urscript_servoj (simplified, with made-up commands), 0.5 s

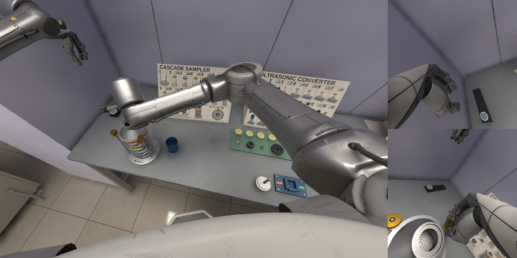R joints 77 16 -82 103 38 -87 94, 585 160 1006, 1 0 -100, 98 19 1, 13, tips 16 34 134, 27 66 135, 6 62 134, -11 47 60. L joints 74 61 -61 78 69 -64 34, 818 376 1151, 0 0 -100, -100 3 0, 30, tips 15 -27 134, 25 -73 135, 6 -74 135, -11 -44 71. Torso joints 795. Base. Camera 129 -11 1484, 58 -9 -81, -16 -99 0
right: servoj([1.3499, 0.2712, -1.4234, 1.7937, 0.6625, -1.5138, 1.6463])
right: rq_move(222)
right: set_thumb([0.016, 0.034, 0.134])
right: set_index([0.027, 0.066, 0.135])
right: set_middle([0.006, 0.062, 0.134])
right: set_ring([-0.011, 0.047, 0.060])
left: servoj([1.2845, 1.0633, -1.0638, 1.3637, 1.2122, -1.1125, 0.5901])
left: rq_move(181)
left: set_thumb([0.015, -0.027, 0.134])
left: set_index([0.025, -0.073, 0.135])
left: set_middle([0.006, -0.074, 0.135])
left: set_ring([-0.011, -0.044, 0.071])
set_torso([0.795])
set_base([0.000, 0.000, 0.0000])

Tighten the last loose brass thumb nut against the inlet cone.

right: servoj([1.3531, 0.2934, -1.4239, 1.8036, 0.6748, -1.4428, 1.5587])
right: rq_move(221)
right: set_thumb([0.016, 0.033, 0.134])
right: set_index([0.027, 0.067, 0.135])
right: set_middle([0.006, 0.063, 0.134])
right: set_ring([-0.011, 0.046, 0.060])
left: servoj([1.2842, 1.0642, -1.0634, 1.3641, 1.2128, -1.1121, 0.5896])
left: set_thumb([0.015, -0.028, 0.134])
left: set_index([0.026, -0.074, 0.135])
set_base([0.000, 0.000, 0.0004])
